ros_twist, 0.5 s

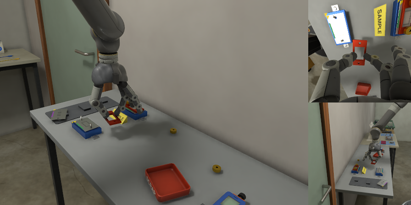R 563 235 94, 0 -1 -100, 100 9 0, 18, tips 0 -20 176, 30 98 175, 0 22 178, -30 98 175. Camera 375 -474 457, 41 82 -41, 90 -43 4

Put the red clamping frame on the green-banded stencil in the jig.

twist: {linear: {x: -0.138, y: 0.108, z: -0.022}, angular: {x: 0.00, y: 0.00, z: 0.38}}
gripper: {position: 0.003}
thumb: {thumb_x: 0.000, thumb_y: 0.000, thumb_z: 0.000}
index: {index_x: 0.000, index_y: 0.000, index_z: 0.000}
middle: {middle_x: 0.000, middle_y: 0.000, middle_z: 0.000}
ring: {ring_x: 0.000, ring_y: 0.000, ring_z: 0.000}
